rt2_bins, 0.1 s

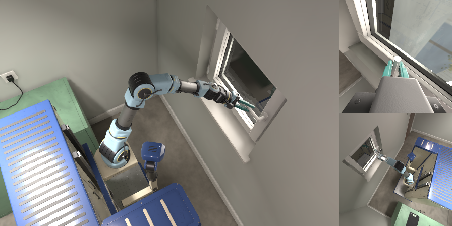R -3 -830 1253, -56 -71 -42, 12 -58 81, 18. Camera -449 -99 2576, 41 -23 -88, -47 -88 1

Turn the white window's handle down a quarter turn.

0 127 128 123 128 144 127 255
